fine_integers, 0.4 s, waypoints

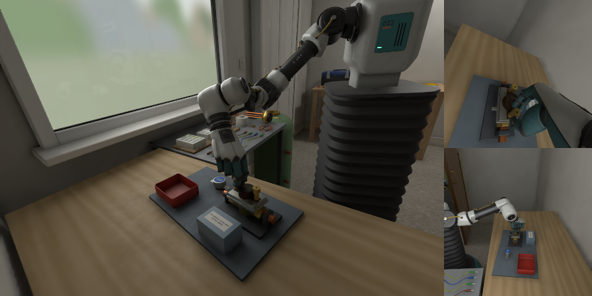R 506 -448 114, -1 0 -100, 83 56 0, 17, tips 15 31 124, 24 63 125, 5 63 125, -10 43 56, -22 42 51. Base. Camera 962 -325 412, -87 -30 -40, -29 95 -8
50611,-44797,11383,-14645,-27723,16,1710,1505,3056,12427,2403,6262,12512,511,6268,12485,-997,4279,5600,-2188,4154,5067,0,0,0

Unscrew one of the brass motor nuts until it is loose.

50612,-44618,11420,-24009,-20258,-72,1997,1492,2996,12424,2404,6417,12514,612,6411,12491,-992,4215,6166,-2194,4027,5492,6,-7,-1
